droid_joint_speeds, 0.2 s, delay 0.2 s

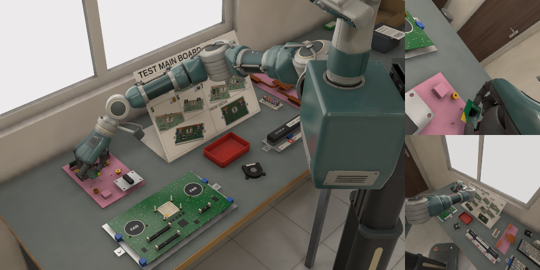R joints 62 45 -80 67 105 -34 -56, 664 -207 836, 20 0 -98, 56 82 11, 19, tips 17 22 107, 17 69 107, 6 44 63, -10 40 58, -21 41 51. Torso joints 732. Base. Camera 320 800 1802, 1 -78 -63, -100 -2 0

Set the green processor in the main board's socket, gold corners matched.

[0.01, 0.00, 0.00, 0.00, 0.00, -0.01, 0.01, 0.83, 0.000, 0.000, 0.000, 0.000, 0.000, 0.000, 0.000, -0.005, 0.006, 0.002, -0.003, 0.009, -0.002, -0.003, 0.009, 0.000, 0.000, 0.000, 0.00]
